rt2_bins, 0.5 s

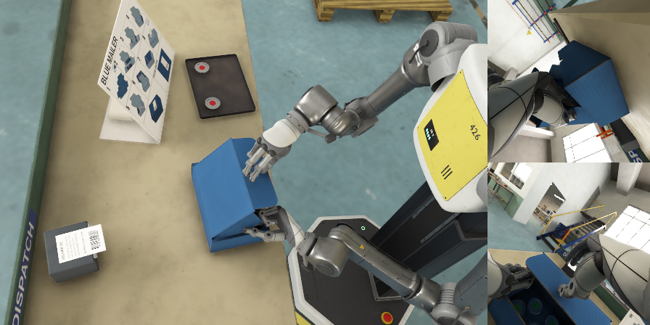R 528 -49 226, 42 31 -85, 69 50 52, 52, tips 13 18 134, 26 86 135, 7 85 135, -11 43 71. L 552 48 110, 100 0 -3, 0 100 -4, 0, tips 17 -40 134, 26 -52 135, 6 -54 134, -11 -47 59. Base. Camera 725 492 1141, -15 -52 -84, -99 10 11

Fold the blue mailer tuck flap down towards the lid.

0 128 128 128 128 128 128 117 128 127 128 128 128 128 128 128 128 128 128 128 128 128 128 128 128 128 255 134 158 142 134 112 136 129 122 131 128 128 128 128 128 128
